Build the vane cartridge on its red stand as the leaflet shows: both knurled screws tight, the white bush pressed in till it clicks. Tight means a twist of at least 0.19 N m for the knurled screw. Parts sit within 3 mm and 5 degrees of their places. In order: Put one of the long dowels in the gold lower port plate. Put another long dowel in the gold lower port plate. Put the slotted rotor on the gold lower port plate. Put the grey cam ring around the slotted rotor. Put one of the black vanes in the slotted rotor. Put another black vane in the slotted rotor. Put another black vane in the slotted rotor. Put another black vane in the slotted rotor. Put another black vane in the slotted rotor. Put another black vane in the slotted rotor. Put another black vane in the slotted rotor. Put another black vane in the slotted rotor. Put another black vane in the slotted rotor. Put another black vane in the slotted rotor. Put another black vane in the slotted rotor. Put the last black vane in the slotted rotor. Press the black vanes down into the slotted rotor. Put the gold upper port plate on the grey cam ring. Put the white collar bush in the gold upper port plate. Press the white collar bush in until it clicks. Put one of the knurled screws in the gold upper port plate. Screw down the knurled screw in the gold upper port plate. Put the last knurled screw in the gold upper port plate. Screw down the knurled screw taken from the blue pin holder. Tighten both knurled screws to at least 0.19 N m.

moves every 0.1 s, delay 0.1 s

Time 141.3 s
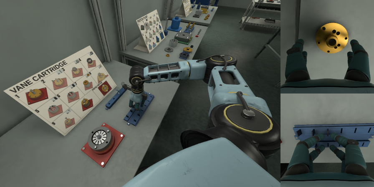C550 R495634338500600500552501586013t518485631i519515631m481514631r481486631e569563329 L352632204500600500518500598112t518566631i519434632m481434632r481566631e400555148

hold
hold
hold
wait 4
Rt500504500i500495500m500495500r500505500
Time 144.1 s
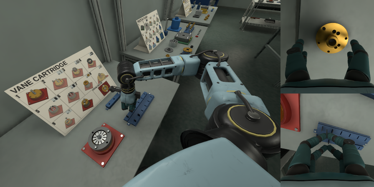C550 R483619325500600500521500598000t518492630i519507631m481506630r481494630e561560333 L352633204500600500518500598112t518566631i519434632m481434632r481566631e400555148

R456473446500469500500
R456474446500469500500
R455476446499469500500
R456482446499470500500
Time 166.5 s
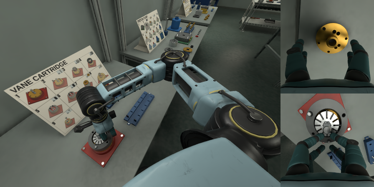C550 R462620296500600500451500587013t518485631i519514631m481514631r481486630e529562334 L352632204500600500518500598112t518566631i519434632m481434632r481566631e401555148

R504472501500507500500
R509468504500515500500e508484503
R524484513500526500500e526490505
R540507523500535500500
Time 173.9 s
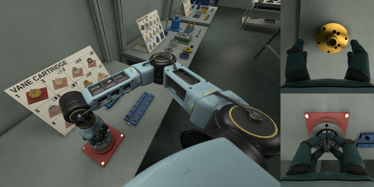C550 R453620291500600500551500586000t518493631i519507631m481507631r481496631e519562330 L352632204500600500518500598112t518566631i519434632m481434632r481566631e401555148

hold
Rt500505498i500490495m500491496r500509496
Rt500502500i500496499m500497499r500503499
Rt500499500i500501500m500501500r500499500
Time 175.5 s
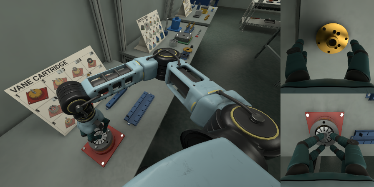C550 R456611294500600500551500586013t518485631i519514631m481514631r481485631e521559332 L352632204500600501518499598112t518566631i519434632m481434632r481566631e401555148

R549520547
R551532549
R550538547
R547539544
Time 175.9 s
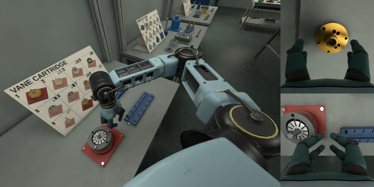C550 R471617309499600500551501586013t518485631i519514631m481514631r481485631e540560335 L352632204500600501518500598112t518566631i519434632m481434632r481566631e401555148

R539539536
R529538527e530507494
R517533516500500500500e515506496
R508526507
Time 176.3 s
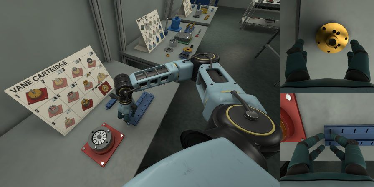C550 R483630321500600500551500586013t518485631i519514631m481514631r481485631e557563333 L352632204500600501518500598112t518566631i519434632m481434632r481566631e400555148

R504516502
hold
hold
hold
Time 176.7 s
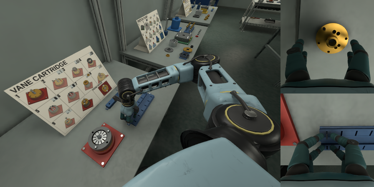C550 R484636322500600500551500586013t518485631i519514631m481514631r481485631e559565333 L352632204500600500518500598112t518566631i519434632m481434632r481566631e401555148

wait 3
R500500499t500505500i500495500m500495500r500505500
hold
R500500500t500505500i500495500m500495500r500505500
Rt500505500i500495500m500495500r500506500
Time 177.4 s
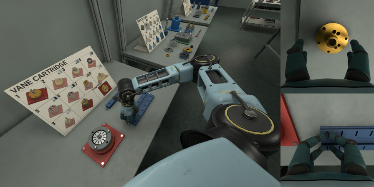C550 R484636322500600500551500586005t518489631i519511631m481511631r481489631e558565333 L352632204500600500518500598112t518566631i519434632m481434632r481566631e401555148

Rt500505500i500495500m500495500r500505500
Rt500505500i500495500m500495500r500505500
Rt500502498i500495498m500497498r500504498
Rt500505497i500490495m500492496r500508496
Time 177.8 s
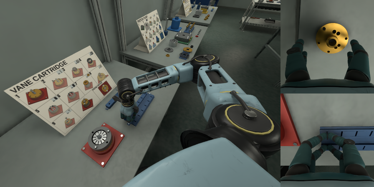C550 R484636322500600500551500586000t518493632i519509632m481507632r481493632e558565333 L352632204500600500518500598112t518566631i519434632m481434632r481566631e401555148

Rt500508495i500486492m500488493r500512493
Ri500488493m500489494
Rt500509496i500488494m500488494r500512494
hold
R501495499
R501486499
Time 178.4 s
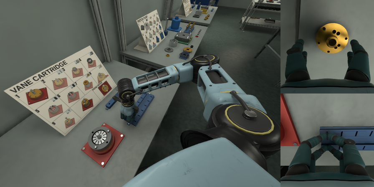C550 R484636322500600500551500586000t518493630i519507631m481506630r481495630e558565333 L352632204500600500518500598112t518566631i519434632m481434632r481566631e401555148

R499474496
R495463489
R487458476
R477458461
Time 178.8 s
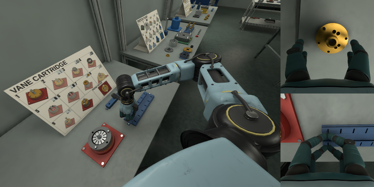C550 R483629321499600500551500586000t518493630i519507631m481506630r481495630e558563333 L352632204500600500518500598112t518566631i519434632m481434632r481566631e400555148

R470460448
R466461441
R465464439e435486499
R465467438500500500500
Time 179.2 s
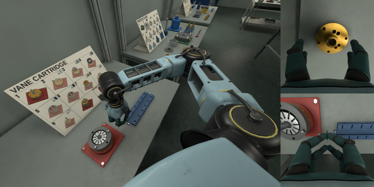C550 R474615306500600500551500586000t518493630i519507631m481506630r481495630e545559335 L352632204500600500518500598112t518566631i519434632m481434632r481566631e400555148

R470481447
R480505462
R490523479
R497529492
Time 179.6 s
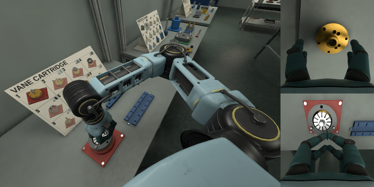C550 R463608288500600501551499586000t518493630i519507631m481506630r481495630e525556333 L352633204500600500518500598112t518566631i519434632m481434632r481566631e401555148

R500522498
hold
hold
hold
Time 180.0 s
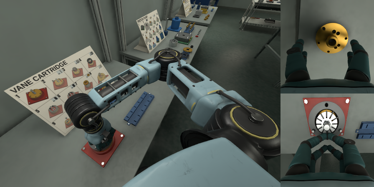C550 R462616285500600500551500586000t518493630i519507631m481506630r481495630e523560332 L352632204500600500518500598112t518566631i519434632m481434632r481566631e401555148

R501500500
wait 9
R501500500
R501502499
R501503499
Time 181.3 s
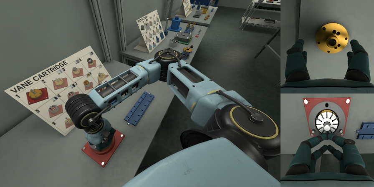C550 R462616286500600500551500586000t518493630i519507631m481506630r481495630e523560332 L352632204500600500518500598112t518566631i519434632m481434632r481566631e401555148

R501505499
R501505500
R501505500
R502505500
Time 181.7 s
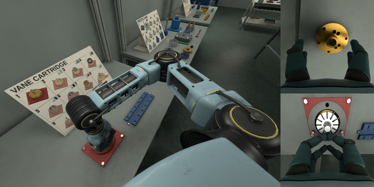C550 R462618285500600500551500586000t518493630i519507631m481506630r481495630e523561332 L352632204500600500518500598112t518566631i519434632m481434632r481566631e401555148

R502505500t500508497i500487494
R502506500
R501505500
hold
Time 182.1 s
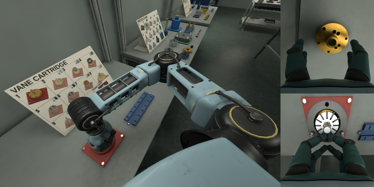C550 R462619285500600500551500586000t518493631i519507631m481506630r481495630e523562332 L352632204500600500518500598112t518566631i519434632m481434632r481566631e401555148

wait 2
Rt500506497i500490495m500491496r500509496
Rt500502499i500496499m500497499r500503499
Rt500499500i500501500m500501500r500499500
Rt500497500i500503500m500503500r500497500
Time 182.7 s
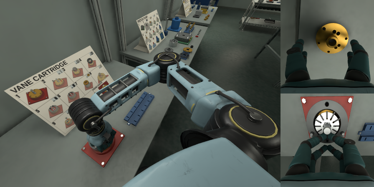C550 R462620286500600500551500586000t518493631i519508631m481506630r481494631e523562332 L352632204500600500518500598112t518566631i519434632m481434632r481566631e401555148

Rt500495500i500505500m500505500r500495500
Rt500482500i500517499m500516500r500484500
Rt500478500i500521500m500522500r500478500
Rt500483500m500519500r500481500
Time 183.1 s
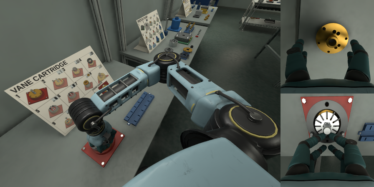C550 R462620286500600500551500586011t518486631i519514631m481512631r481488631e523562332 L352632204500600500518500598112t518566631i519434632m481434632r481566631e401555148

Rr500488500
Rm500505500
Rt500496500
Ri500504500
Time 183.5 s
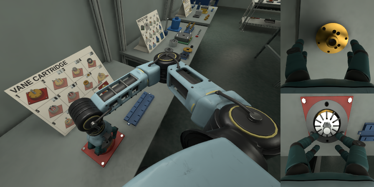C550 R462620286500600500551500586040t518472631i519528631m481530631r481470631e523562332 L352632204500600500518500598112t518566631i519434632m481434632r481566631e401555148

hold
Rt500495501i500505500
R501499499i500506501
Rt500494501
R501498499i500507501
R501491499t500493501
R500481500i500508501
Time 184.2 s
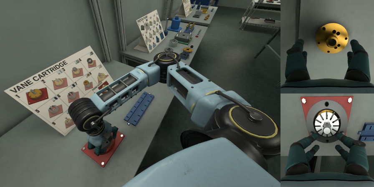C550 R462620285500600500551500586041t518471631i519529631m481530631r481470631e523562332 L352632204500600500518500598112t518566631i519434632m481434632r481566631e401555148

R495471503t500493501
R489467507t500498500i500499500
R484472510t500503499
R484481511t500504499i500496499
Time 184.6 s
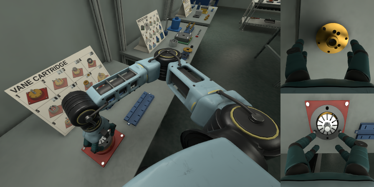C550 R460612286500600500551500586054t518464632i519535632m481530631r481470631e522558332 L352632204500600500518500598112t518566631i519434632m481434632r481566631e401555148

R488490508
R495496504t500502500i500498500
hold
hold
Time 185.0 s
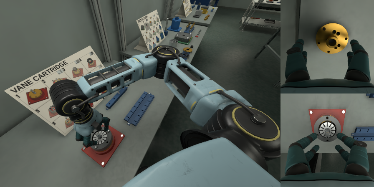C550 R455607289500600500551500586047t518468631i519532631m481530631r481470631e520556331 L352632204500600500518500598112t518566631i519434632m481434632r481566631e401555148

hold
R498500504500509500500
R495500508500519500500
R490499514500530500500
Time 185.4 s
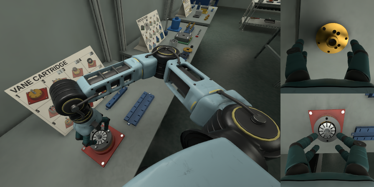C550 R455607290500600500555500583046t518469631i519531631m481530631r481470631e520556331 L352632204500600500518500598112t518566631i519434632m481434632r481566631e401555148

R488499518500538500500
R486498521501543500500
R485499521501546500500
R485502521501547500500
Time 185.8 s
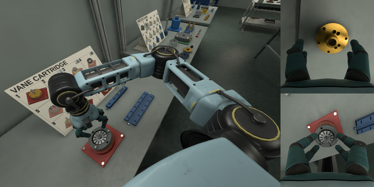C550 R451607296500600500585500552046t518469631i519531631m481530631r481470631e519556331 L352632204500600500518500598112t518566631i519434632m481434632r481566631e401555148

R486507519501545501500
R490518515501536501500
R494528509500524501500
R498531504
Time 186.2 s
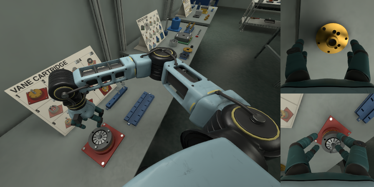C550 R446611302501600500600499505046t518469631i519531631m481530631r481469631e517557330 L352632204500600500518500598112t518566631i519434632m481434632r481566631e401555148

R500527501
R501517500
hold
hold
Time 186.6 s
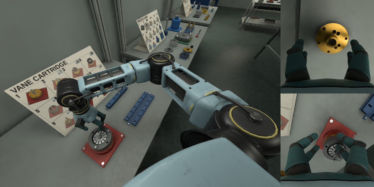C550 R445619303500600500600500499046t518469631i519531631m481530631r481469631e517562330 L352632204500600500518500598112t518566631i519434632m481434632r481566631e401555148

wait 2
R502502500
R502504500
R502505500
R501504500
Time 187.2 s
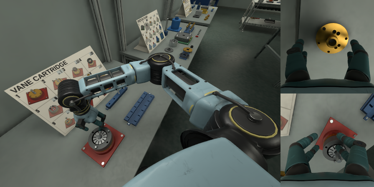C550 R445620303500600500600500499046t518469631i519531631m481530631r481469631e517562330 L352632204500600500518500598112t518566631i519434632m481434632r481566631e401555148

hold
R501502499
R501502498m500501501
R501502496
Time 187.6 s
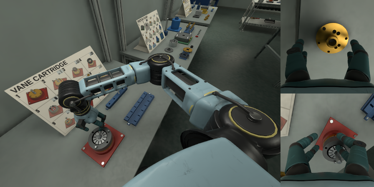C550 R445621303500600500600500499046t518469631i519531631m481531630r481469631e517562330 L352632204500600500518500598112t518566631i519434632m481434632r481566631e401555148

R501502495
R501502494
hold
hold
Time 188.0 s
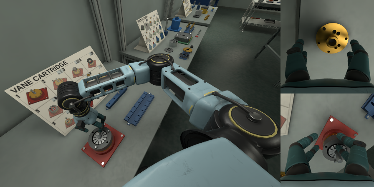C550 R445621302501600500600499499046t518469631i519531631m481531631r481469631e516563329 L352632204500600500518500598112t518566631i519434632m481434632r481566631e401555148

R502499499
R502497500
R501492500
R501488500
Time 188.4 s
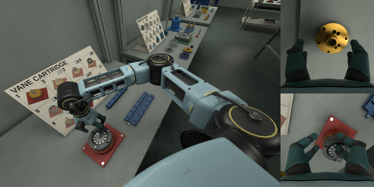C550 R445620301500600500600500499046t518469631i519531631m481531631r481469631e516562329 L352632204500600500518500598112t518566631i519434632m481434632r481566631e401555148

R501489500
hold
hold
hold
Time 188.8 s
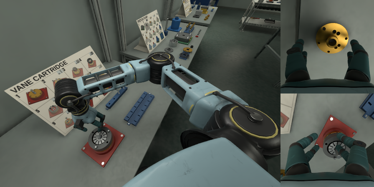C550 R445617301500600500600500499046t518469631i519531631m481532631r481469631e517561330 L352632204500600500518500598112t518566631i519434632m481434632r481566631e401555148

R502491499
R504482497
R508476492501494500500
R513476485500486500500
R517482480500474500500
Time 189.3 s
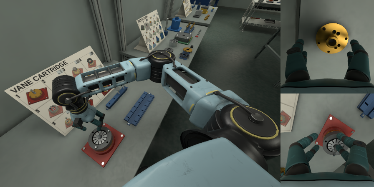C550 R446613300500600500600500501046t518469631i519531631m481532631r481469631e517559330 L352632204500600500518500598112t518566631i519434632m481434632r481566631e401555148

R519488478500464500500
R518494478500460499500
R517496480500462499500
R513497484500469499500
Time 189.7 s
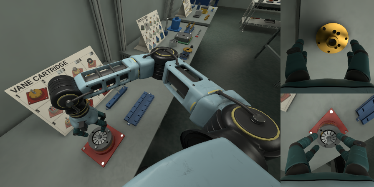C550 R451608295499600501595500530046t518469631i519531631m481532631r481469631e518557331 L352632204500600500518500598112t518566631i519434632m481434632r481566631e401555148

R511497488499477500500
R507498493499487500500
hold
hold
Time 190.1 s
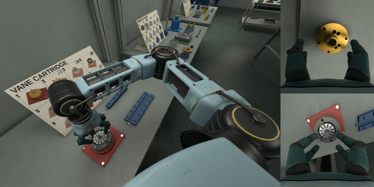C550 R455607289500600501579500561046t518469631i519531631m481532631r481469631e519557331 L352632204500600500518500598112t518566631i519434632m481434632r481566631e401555148

hold
R501500500500500500500
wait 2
R491499505500503500500
R480499512500507500500
